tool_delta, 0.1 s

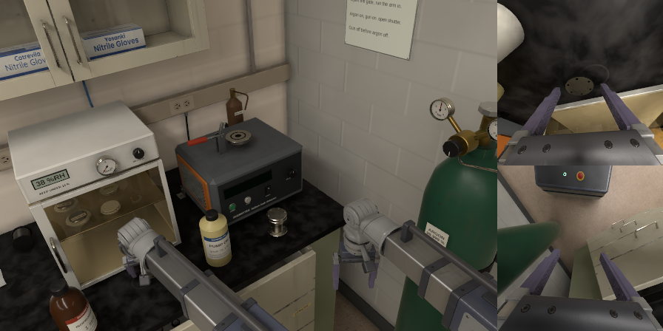R 210 823 669, 0 100 0, -100 0 2, 80. L -341 801 741, -14 91 40, -94 0 -34, 80. Camera 823, -4 54 84, 100 8 0

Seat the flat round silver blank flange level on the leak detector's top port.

R501500503 L502499503
